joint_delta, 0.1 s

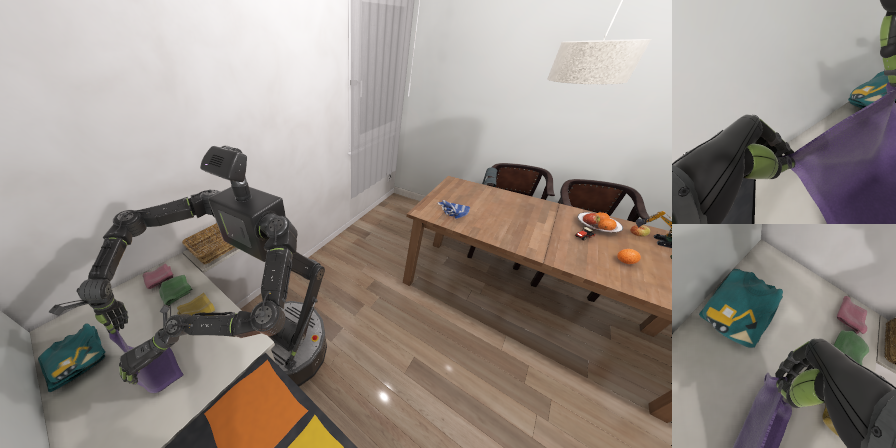R joints 94 26 -107 73 83 -85 152, 593 -183 928, 22 33 -92, -16 -92 -37, 0, tips 15 46 121, 22 59 125, 3 57 124, -12 54 122, -28 56 110. L joints 65 33 -81 94 17 -42 72, 616 43 925, 36 -26 -90, -88 23 -42, 0, tips 17 -40 126, 22 -53 126, 3 -47 126, -13 -47 122, -28 -49 109. Torso joints 437. Base. Camera 559 836 1774, -67 -47 -58, -55 83 -4

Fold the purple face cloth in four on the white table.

R538526494572520479534500t502511496i499490496m500496498r500500500l500500500 L516526503568517455504500t501475489i498515494m501507496l500500500 B500500500
